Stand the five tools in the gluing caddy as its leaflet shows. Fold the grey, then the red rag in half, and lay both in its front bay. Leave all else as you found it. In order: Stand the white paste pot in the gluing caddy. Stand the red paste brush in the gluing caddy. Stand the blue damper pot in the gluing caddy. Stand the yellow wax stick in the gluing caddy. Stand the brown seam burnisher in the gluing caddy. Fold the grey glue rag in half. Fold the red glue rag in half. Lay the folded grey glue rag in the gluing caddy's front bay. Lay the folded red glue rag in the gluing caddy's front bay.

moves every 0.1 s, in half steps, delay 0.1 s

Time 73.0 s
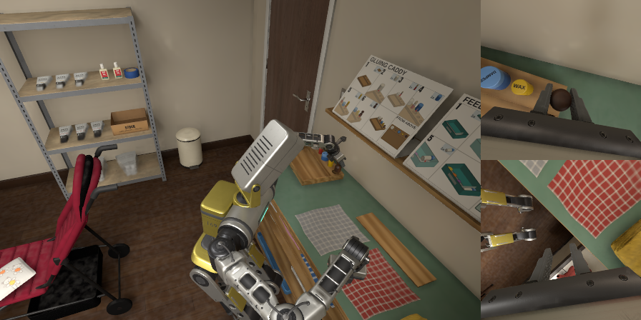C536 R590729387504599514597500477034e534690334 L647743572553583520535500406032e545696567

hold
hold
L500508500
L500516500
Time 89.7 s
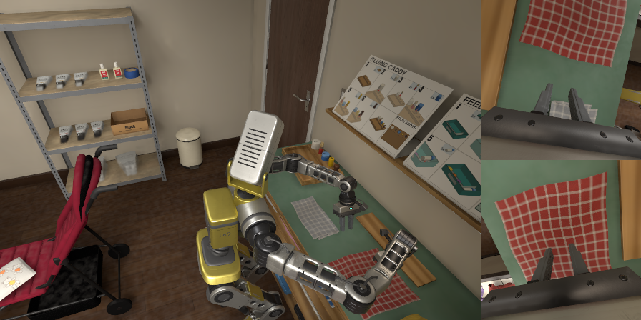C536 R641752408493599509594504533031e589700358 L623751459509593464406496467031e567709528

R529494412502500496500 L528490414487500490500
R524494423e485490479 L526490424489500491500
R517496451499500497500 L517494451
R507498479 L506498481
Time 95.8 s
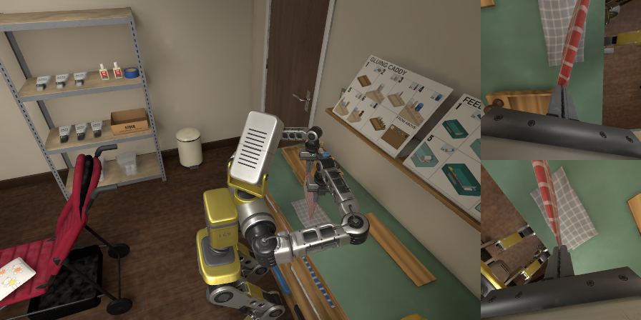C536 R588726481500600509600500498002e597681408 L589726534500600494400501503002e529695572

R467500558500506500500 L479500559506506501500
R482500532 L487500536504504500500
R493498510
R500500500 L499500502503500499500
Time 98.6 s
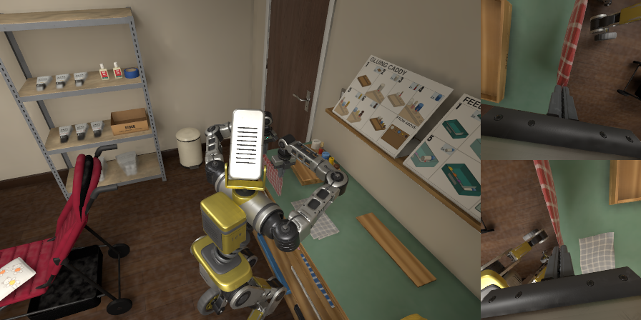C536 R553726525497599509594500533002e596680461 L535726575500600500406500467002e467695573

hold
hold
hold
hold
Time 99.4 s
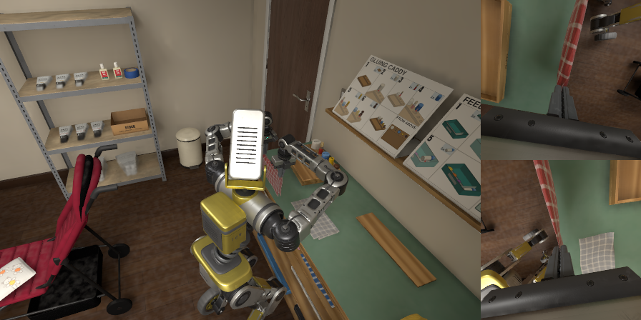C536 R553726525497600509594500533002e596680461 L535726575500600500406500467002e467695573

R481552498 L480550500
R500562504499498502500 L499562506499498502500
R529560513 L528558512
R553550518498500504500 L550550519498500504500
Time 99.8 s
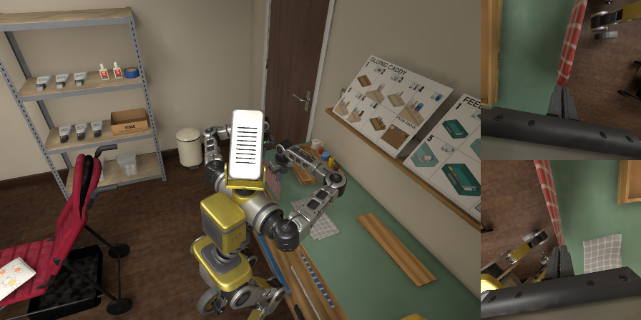C536 R551733525497600509594500533002e596685462 L533733575500600500406500467002e464698573

R562540522498500506500 L562540524498500506500
R564536523499500508500 L566536524499500506500
R562538522499500506500 L562538522499500506500
R559540521498500506500e503520499 L557540520499500506500
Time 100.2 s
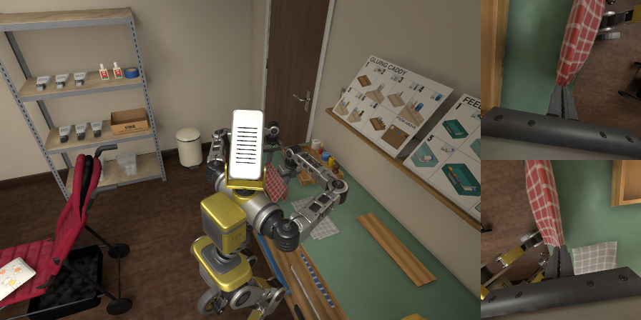C536 R564744530492599508594505534002e599693461 L546744579495600498406495467002e478702574

R553544518498500506500 L552544520500500504500e560506491
R550544519498500504500 L550546519498500504500
R551546517498500504500 L550544519498498504500
R551548517498500506500 L550548519499500506500
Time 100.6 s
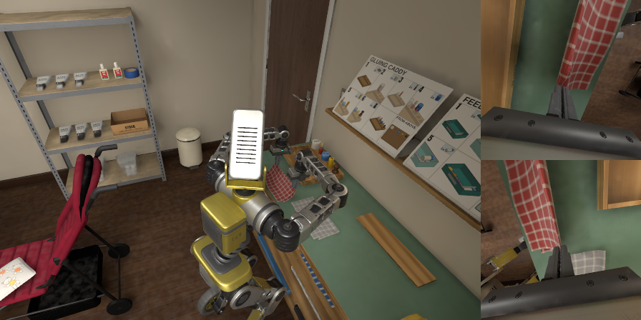C536 R576753534488599506594509533002e600697461 L558754584491600497406491467002e492704572

R551546517498500506500 L550546519499500506500
R547542518498500506500 L547542518500500504500
R539536515 L540536517500500504500
R523522508501500503500 L524522510
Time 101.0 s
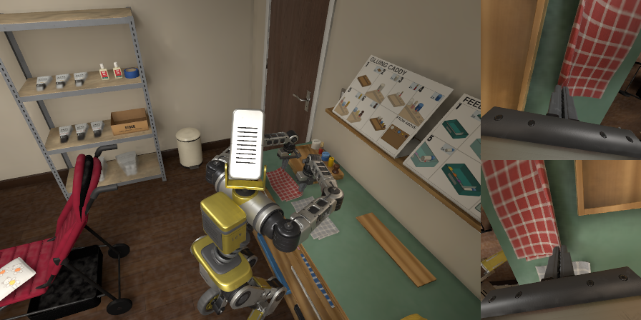C536 R587764538483599504593514533002e597704464 L569764587487599495407486467002e508707565

R509508504
R500500500500500500500 L499500502
hold
hold
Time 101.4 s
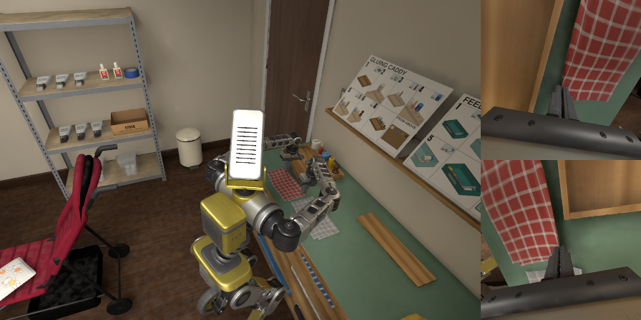C536 R590766539482598505593515533002e595706465 L572767589486599495407485467002e514708562

R500500500500500500511 L500500500500498500511
hold
hold
hold
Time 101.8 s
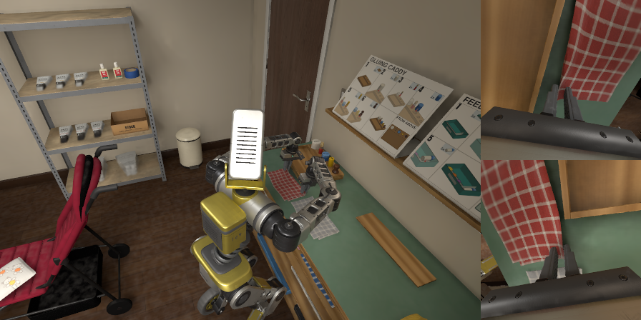C536 R590766539482598505593515533013e595706465 L572767589486599495407485466013e514708562

R500498500500500500506 L500498500500502500505
R504480500 L504480500
R512456498 L510456498498500499503
R515452474501496498500 L513452471497496497500
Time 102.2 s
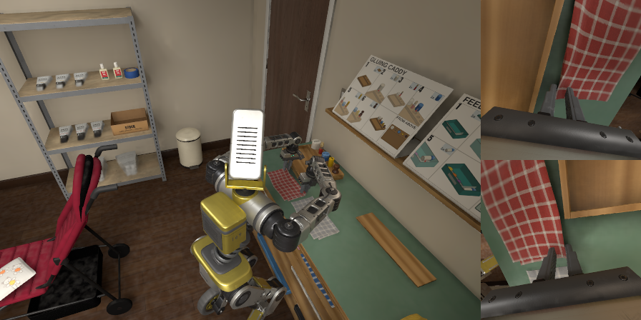C536 R590766539482598505593515533019e596705464 L572766589486599495407485467018e514707562

R519464441501492498503 L511466433493492495500
R524480417501490498500e564486416 L509478406492490494500
R527488405502490496500e561486413 L510486394492488492500
R533492403502490496500e553490405 L518492390491486492500e486508507
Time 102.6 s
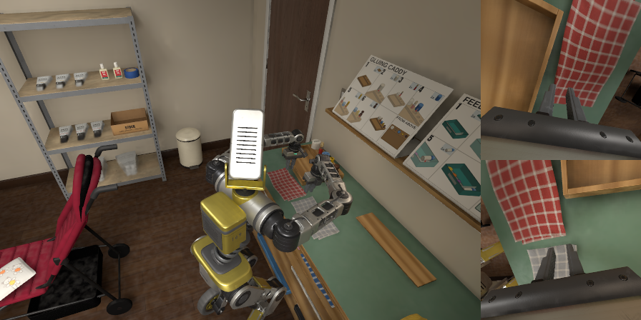C536 R594757528484599505592513538022e605701453 L575757576490599491408487463021e510706564

R543494403502490496500e543494405 L526492392491488492503e503502499
R554492408502488496500e534492410 L538490395491488492500
R558494410499488497503 L544492397491488492500
R562494411501490498500 L547492400491488492500
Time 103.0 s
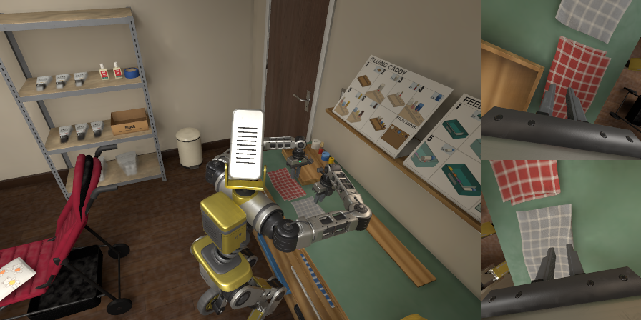C536 R603755507487599505589509545022e615699432 L580755553497599485411490455021e510707564

R562492411502490496504 L547492400491488490505
R564492412502488496500 L548492399491488490500
R564492412502488496500e502494418 L547492400491488490500
R565494413502490496500e495490420 L550492404491488490500
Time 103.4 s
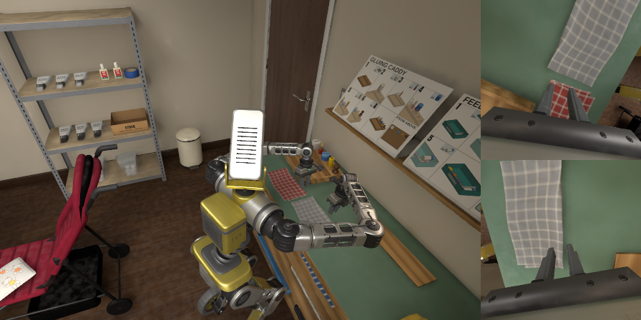C536 R617753488489599506585507552026e618699413 L590753531506598478415493448026e518710559

R566494415502490496500 L551492405493490491500
R571494419502490496500 L557492407493490491500
R578492424502490496500 L561492413494490489503e549496451
R582494430502490496503 L567492420494490489500e549494445
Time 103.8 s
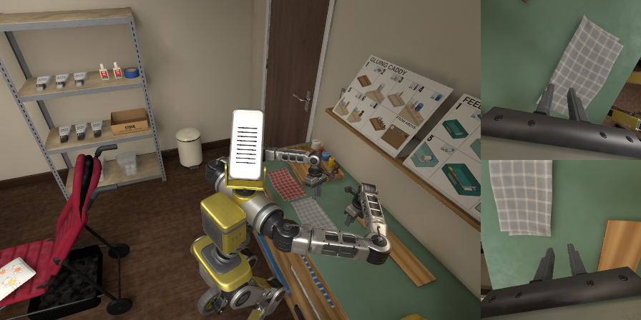C536 R629752472491599506581504558026e616698397 L600752513513596475419496442026e528711551

R584494436502490496500 L571492424493490491500e551490437
R582494441501492498500 L568492431495490491500
R571494450501492498500 L561494443497492492500
R546496468 L539496464498496495500
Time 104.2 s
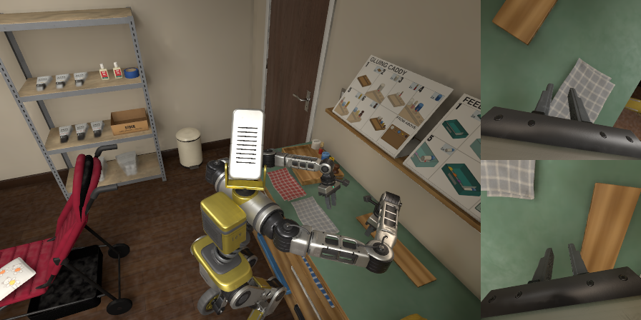C536 R649751455492599507576501565029e615698390 L616750493523593471424499435029e538709537

R519498486 L517498486
R503500499
L499500502
hold
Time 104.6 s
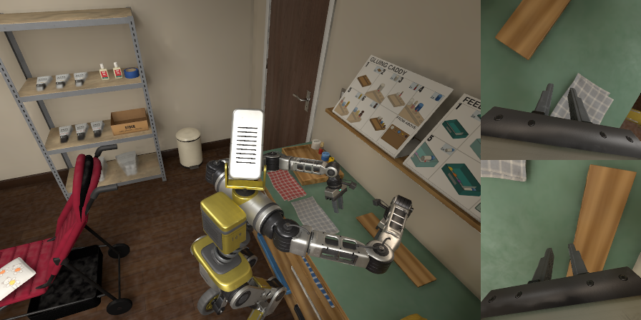C536 R655750451493599507575501566029e615698390 L621749489525592471425500434029e541708531

B500500502
B500500509
B500500518
B500500526
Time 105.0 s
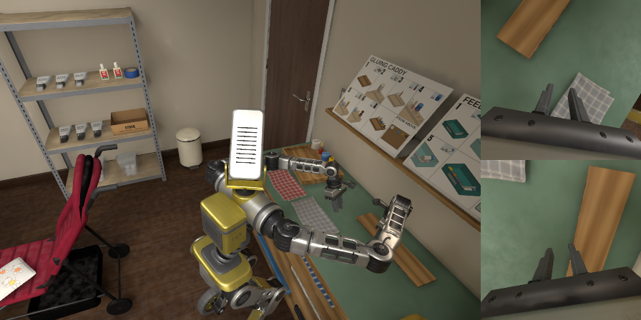C536 R655750452493599507574501567029e615698391 L621749490526592471425500433029e540708532

R499500502 L499500502 B500500534
R499500502 B500500541
B500500549
R499500502 B500500555
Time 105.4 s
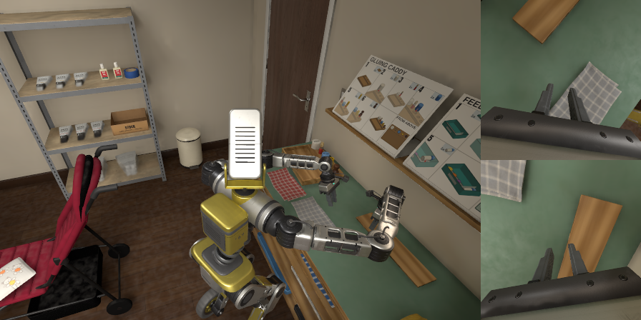C536 R654750465492599507569501573029e620698403 L617749500528592473431500427029e532708536

B500500561
L499500502500498500500 B500500566
B500500571
R499500502501498498500 B500500576
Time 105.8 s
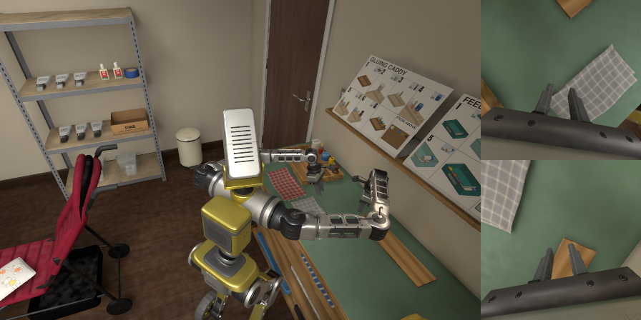C536 R647750496491599505553501585029e626698426 L604749522533592480447500415029e515708540

B500500579
R500500500500500500500 B500500581
R500500500 B500500582
B500500582
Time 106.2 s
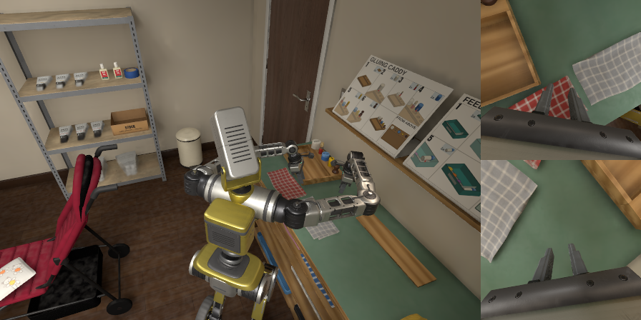C536 R632750529490600503531500595029e628698456 L584749545537592488469500405029e493708542

L498500499 B500500582
B500500581
B500500580
B500500577
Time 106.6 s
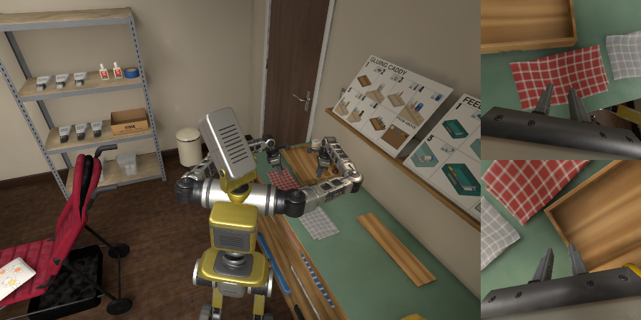C536 R607750560490599500506501600029e622698488 L557749563538592497494500400029e470708537

B500500573
B500500568
L502500501 B500500563
B500500558
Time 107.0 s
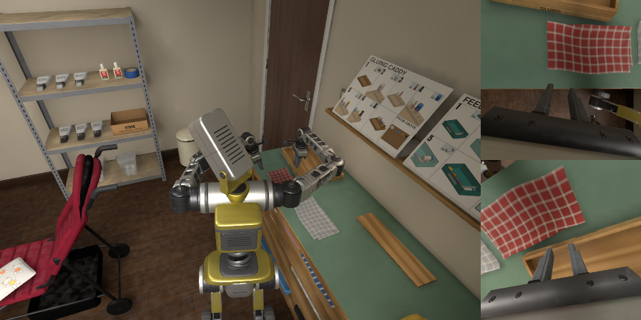C536 R580750581490599498484501599029e610698514 L530749573538592506516500401029e450708529

R503500499 B500500551
B500500544
B500500537
L503500499 B500500529
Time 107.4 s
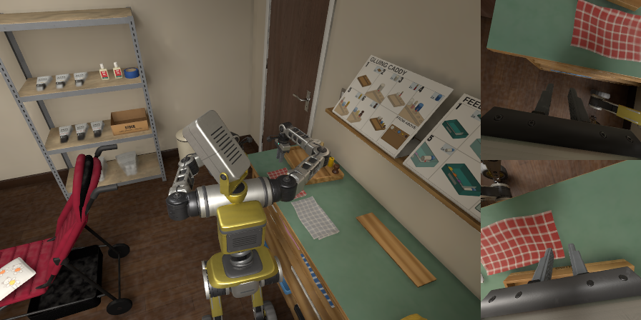C536 R558750592491600496469500595029e598698531 L510749576537592512531500405029e439708520

B500500521
R503500499 B500500513
L502500501500502500500 B501500505
B506500500
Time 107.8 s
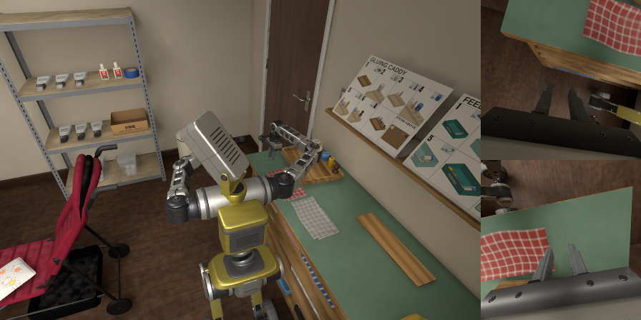C536 R548750596491600496462500593029e592698537 L501749577536592514538500407029e434708515

B516500499
B527500500
B537500500
B546500500
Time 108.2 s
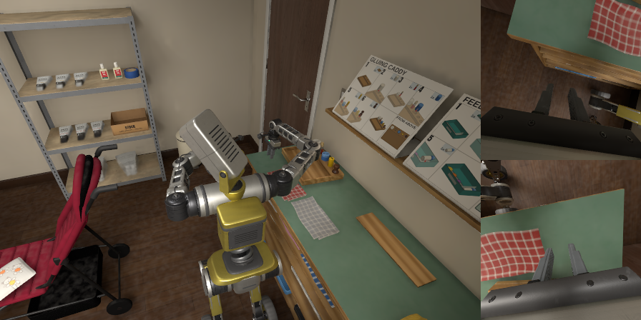C536 R546750601491600496462500593029e590698543 L500749582536592514537500407029e432708521

B554500500
B560500500
B564500500
B567500500
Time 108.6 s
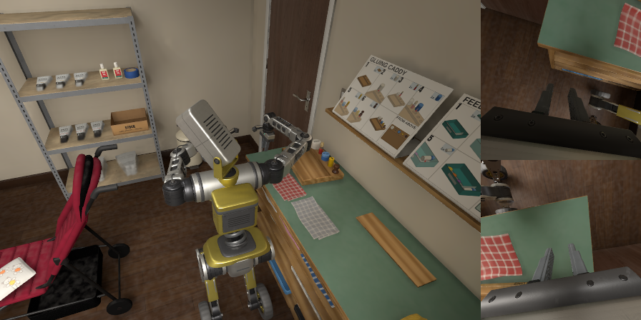C536 R539750623491599496462500593029e583698564 L492749604536592514537500407029e425708543

B567500500
R500500500 B566500500
B563500500
B559500499
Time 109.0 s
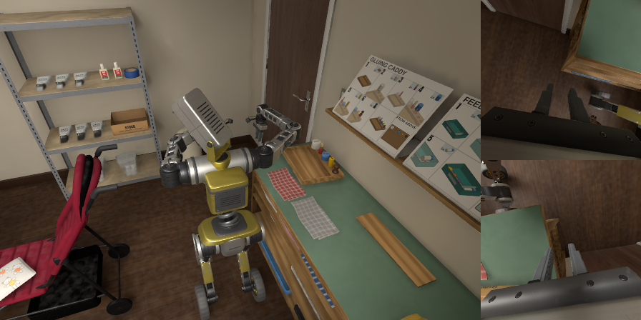C536 R531750647491599496462500593029e574698592 L484749628536592514537500407029e416708570

B553500499
B546500500
B537500500
B527500500
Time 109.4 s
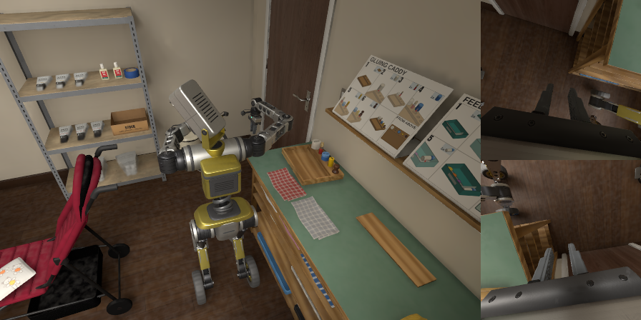C536 R522750673491599496462500593029e566698614 L476749654536592514537500407029e408708593

B516500500
hold
B500500496
B499500490
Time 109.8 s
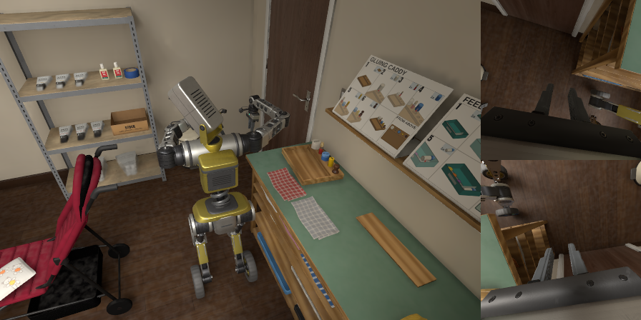C536 R520750681491599496462501593029e564698622 L473749662536592514537500407029e406708601

B500500483
B500500476
R503500499 L501500498 B500500469
B501500463
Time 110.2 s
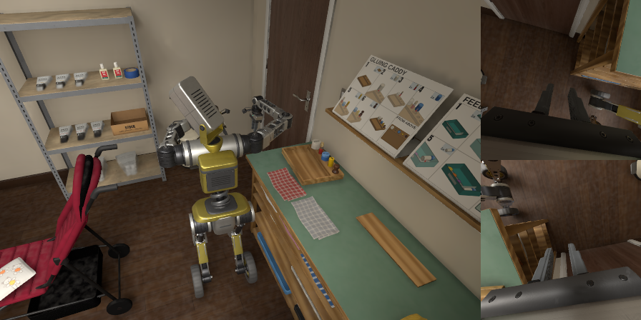C536 R527750678491600496467500594029e568698617 L479749661537592512532500405029e409708603

B501500457
B500500452
R501500498500502500500 L502500501 B500500446
B500500441
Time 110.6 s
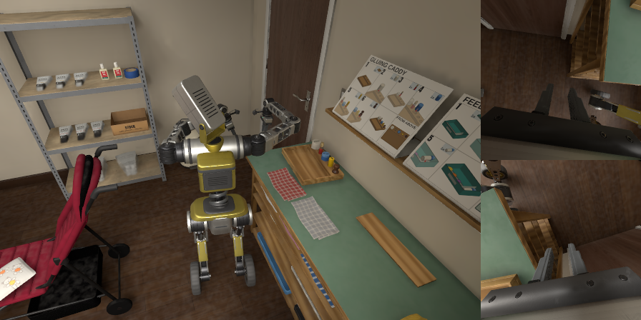C536 R545750669490600498479500598029e578698604 L496749659538592508520500402029e419708611

R502500501 B500500436
B500500432
B500500428
L501500498 B500500424
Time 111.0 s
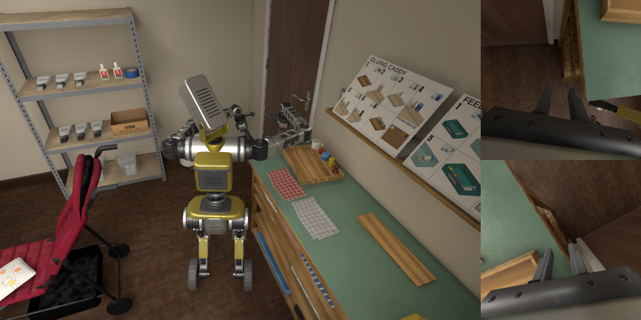C536 R570750653490600500499500600029e590698582 L520749652539592500501500400029e435708619

B500500421
R501500498 B500500419
B500500418
B500500417
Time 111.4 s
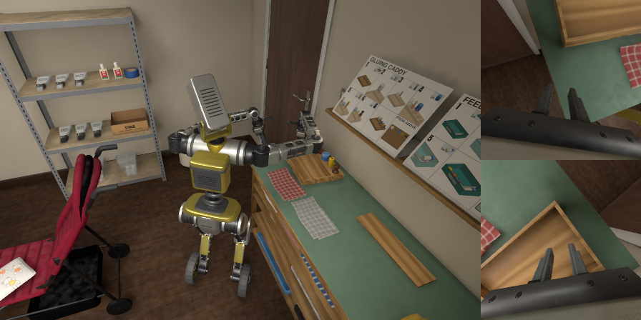C536 R596750626490599502523500597029e598698552 L546749637537592491478500403029e456708625

B500500416
B500500415
B500500415
B500500417
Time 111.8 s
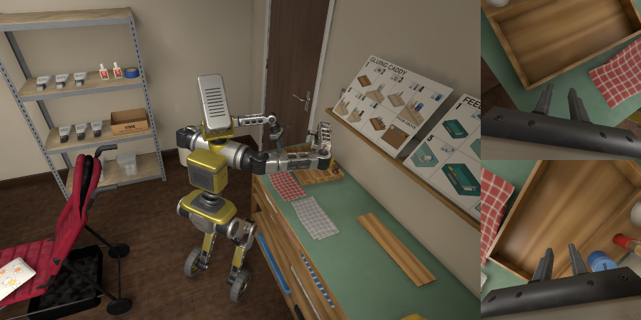C536 R615750591491599504546500589029e599698519 L570749614534592482454500411029e480708626

B500500418
B500500420
B500500423
B500500426
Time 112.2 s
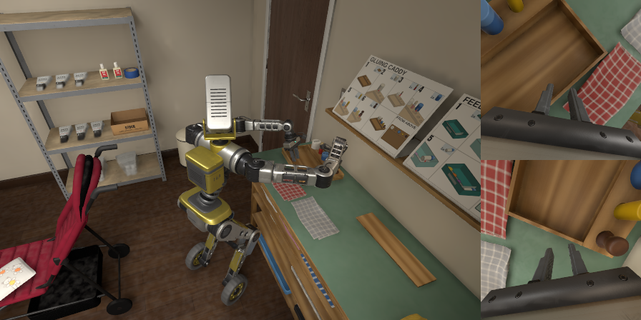C536 R625750553492599507567500574029e592698488 L587749587528592474433500426029e503708621

B500500429
B500500433
B500500438
R499500502 B500500443
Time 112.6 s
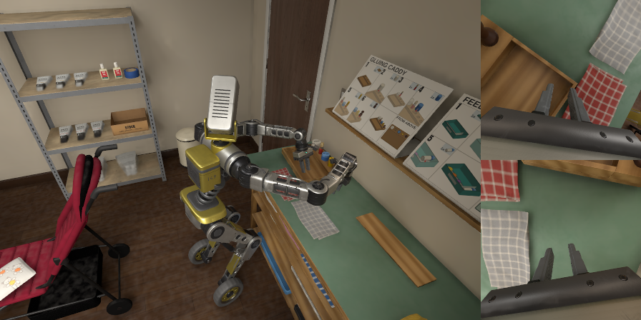C536 R626750523494599508580500560029e580698463 L596749564523592469420500440029e521708612

B500500448
R501500503 B500500454
B500500460
L501500503 B500500466
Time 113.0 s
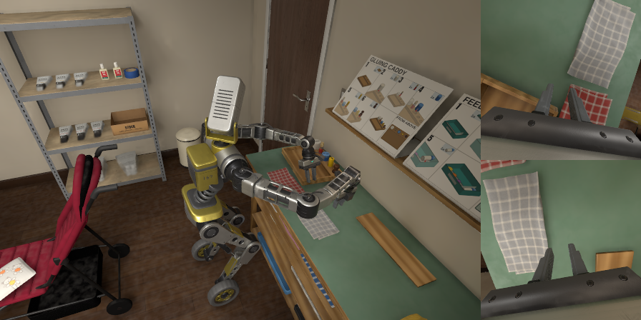C536 R622750495495599509590500544029e567698447 L599749540517592466410500456029e533708603

B500500472
B500500479
B500500486
R501500503500498500500 L499500502 B500500493
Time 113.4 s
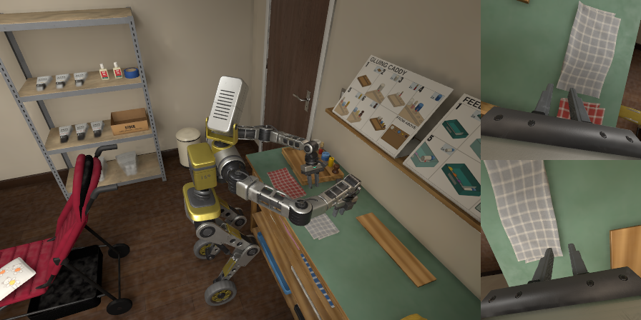C536 R618750482496599509593500536029e559698439 L600749529514592464407500464029e539708597

hold
R499500502500500500500
hold
hold
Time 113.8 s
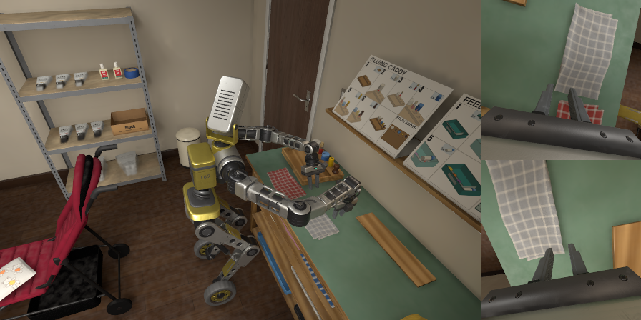C536 R618750481496599509593500536029e558698438 L599749528513592464406500465029e540708596

hold
R500522489500502500500 L502522496
R500546480 L502546494500502500500
R501558477500504500500 L503560493500504500500
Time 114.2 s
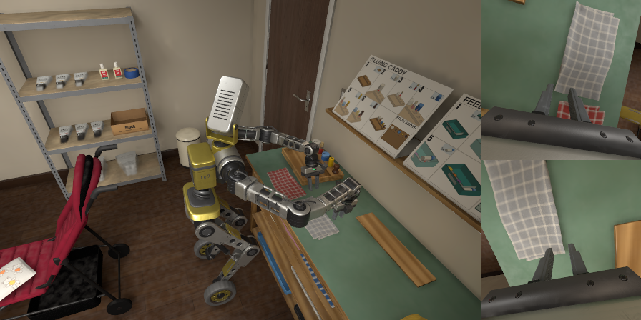C536 R617753479496599509594500535029e558699437 L599753527513592464406500465029e539709596

R500558478 L503558493500504500500
R500554485 L502552494
R501546494500502500500 L501546498
R500530500 L500532500
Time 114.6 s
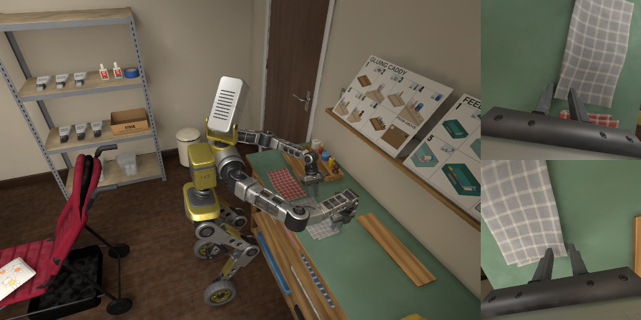C536 R618766475496599509594500533029e557703436 L600765526512592463406500467029e539715593

R500514500 L500516500
R500504500 L500506500
R500506500
R500506500500500500492 L500504500500500500492
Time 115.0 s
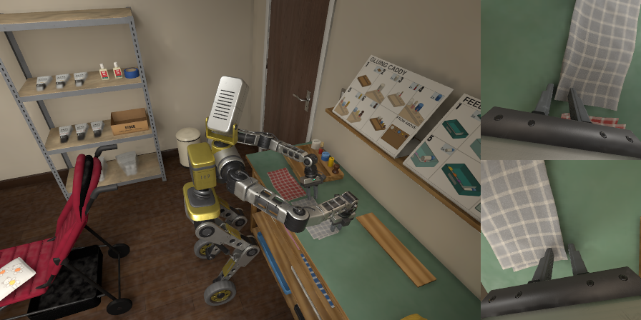C536 R618768475497599510594500533029e557705436 L600768526513592463406500467029e538718593

hold
L500504500
R500506500
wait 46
R500506500500500500490 L500504500500500500490
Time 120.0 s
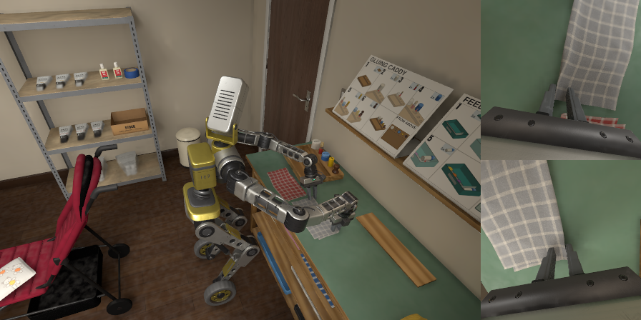C536 R617768475497600509595500533021e557705436 L600768526513592463406500467021e538718593

R498506499500500500490 L498504499500500500490
R496506498500500500492 L496504498500500500495
R493504497 L494504498
R491504496 L490504498500500500495
